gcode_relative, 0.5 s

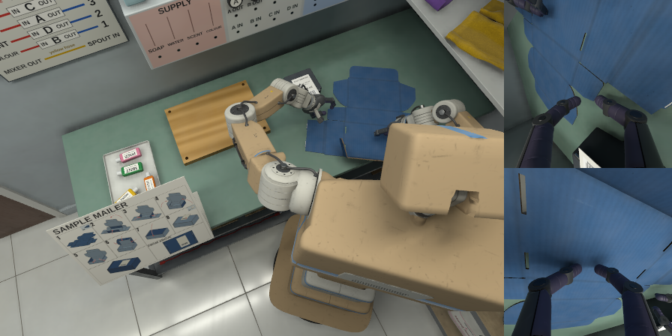R 487 -33 22, 20 29 -93, -42 89 19, 18, tips 0 -17 145, 0 18 147. L 525 197 45, 39 -51 -76, -47 60 -65, 21, tips 0 19 146, 0 -19 147. Base. Camera -218 246 1173, 35 14 -93, 27 -96 -4

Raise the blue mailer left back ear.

T1 G91 G1 X0.3 Y0.1 Z-0.2 A0.0 B0.0 C0.0 S31.4
T2 G91 G1 X3.5 Y3.0 Z-2.3 A0.0 B0.0 C0.0 S20.3
